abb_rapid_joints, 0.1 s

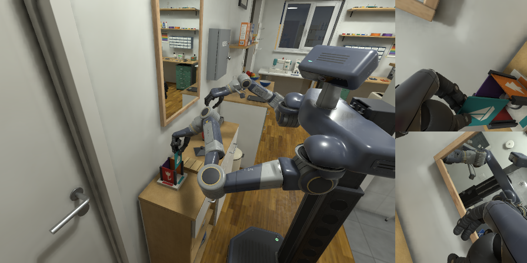R joints 82 87 -60 110 84 -63 -6, 498 -316 312, 42 -11 -90, 81 50 31, 28, tips 15 26 124, 24 69 125, 6 68 125, -10 40 66, -21 39 59. L joints 7 78 -68 83 28 -102 37, 577 40 197, 12 41 -91, -98 21 -3, 0, tips 15 -40 125, 24 -54 125, 7 -53 126, -10 -41 58, -21 -41 52. Torso joints 568. Base. Camera 318 698 712, 21 -84 -49, -96 -26 3
T_ROB_R: MoveAbsJ [82.3,87.3,-60.0,110.4,84.2,-62.6,-5.7], vmax, fine, tool0;
T_ROB_R: g_MoveTo 27.9;
T_ROB_R: Set_thumb [15.2,25.6,124.2];
T_ROB_R: Set_index [24.0,68.5,125.2];
T_ROB_R: Set_middle [6.4,68.3,125.2];
T_ROB_R: Set_ring [-10.1,39.9,65.7];
T_ROB_R: Set_little [-21.3,39.1,59.4];
T_ROB_L: MoveAbsJ [7.3,78.2,-68.0,83.2,28.2,-101.8,37.3], vmax, fine, tool0;
T_ROB_L: g_MoveTo 0.0;
T_ROB_L: Set_thumb [15.2,-39.7,124.9];
T_ROB_L: Set_index [23.8,-54.4,125.4];
T_ROB_L: Set_middle [6.9,-52.9,126.1];
T_ROB_L: Set_ring [-9.6,-41.3,57.6];
T_ROB_L: Set_little [-21.4,-40.7,52.4];
Set_torso [567.7];
Set_base [0.0,0.0,0.0];

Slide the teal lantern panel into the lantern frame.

T_ROB_R: g_MoveTo 28.1;
T_ROB_R: Set_thumb [15.4,25.4,124.2];
T_ROB_R: Set_index [24.0,68.6,125.2];
T_ROB_R: Set_middle [6.4,68.4,125.2];
T_ROB_R: Set_ring [-10.4,40.1,65.4];
T_ROB_R: Set_little [-20.4,38.3,58.9];
T_ROB_L: MoveAbsJ [7.3,77.8,-68.0,82.9,28.3,-101.4,36.9], vmax, fine, tool0;
T_ROB_L: Set_thumb [15.3,-48.0,122.4];
T_ROB_L: Set_index [23.2,-51.2,123.7];
T_ROB_L: Set_middle [6.3,-47.8,123.7];
T_ROB_L: Set_ring [-9.6,-41.5,57.3];
T_ROB_L: Set_little [-21.1,-40.8,52.4];
Set_base [0.0,-0.2,0.0];
